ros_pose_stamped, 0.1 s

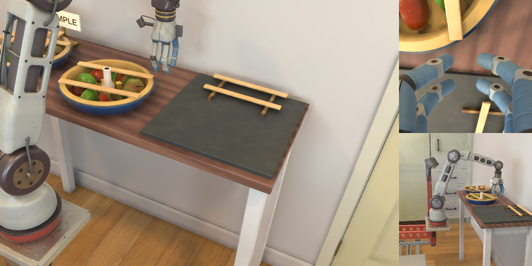R 821 -134 99, 1 0 -100, 99 13 0, 28, tips 18 -22 147, 18 22 147, -18 22 147, -18 -22 147. Base. Camera -177 -669 683, 75 30 -60, 42 -91 7
pose: {position: {x: 0.8206, y: -0.1338, z: 0.0991}, orientation: {x: 0.659, y: 0.752, z: 0.000, w: 0.003}}
gripper: {position: 0.0276}
thumb: {thumb_x: 0.0184, thumb_y: -0.0216, thumb_z: 0.1471}
index: {index_x: 0.0184, index_y: 0.0220, index_z: 0.1468}
middle: {middle_x: -0.0184, middle_y: 0.0218, middle_z: 0.1468}
ring: {ring_x: -0.0184, ring_y: -0.0219, ring_z: 0.1467}
base: {forward: 0.0000, left: 0.0000, turn_left: 0.000}

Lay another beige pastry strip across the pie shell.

pose: {position: {x: 0.8350, y: -0.1874, z: 0.0936}, orientation: {x: 0.671, y: 0.742, z: -0.001, w: 0.005}}
gripper: {position: 0.0278}
thumb: {thumb_x: 0.0184, thumb_y: -0.0217, thumb_z: 0.1471}
index: {index_x: 0.0184, index_y: 0.0225, index_z: 0.1467}
middle: {middle_x: -0.0184, middle_y: 0.0212, middle_z: 0.1471}
ring: {ring_x: -0.0184, ring_y: -0.0220, ring_z: 0.1467}
base: {forward: 0.0000, left: -0.0001, turn_left: 0.000}
